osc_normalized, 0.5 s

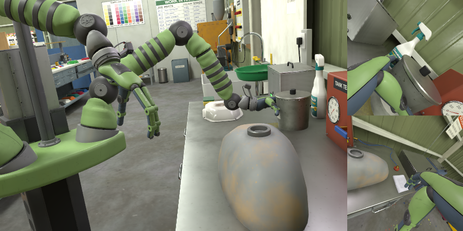R 632 14 1121, 0 0 -100, 100 0 0, 118, tips 15 -28 141, 23 110 144, 6 110 144. L 600 784 956, 98 -4 -21, -4 -100 0, 118, tips 15 50 125, 23 -133 128, 6 -133 128. Camera 1218 -343 1331, -75 61 -28, 65 75 -11

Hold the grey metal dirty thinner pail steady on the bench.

[0.000, 0.001, 0.000, 0.000, 0.000, 0.000, -1.00, 0.000, 0.022, 0.006, 0.000, -0.019, 0.000, 0.000, -0.019, 0.000, -0.007, -0.004, 0.009, 0.000, 0.000, 0.000, -1.00, -0.002, -0.008, 0.013, 0.001, 0.020, 0.015, 0.000, 0.010, 0.012]
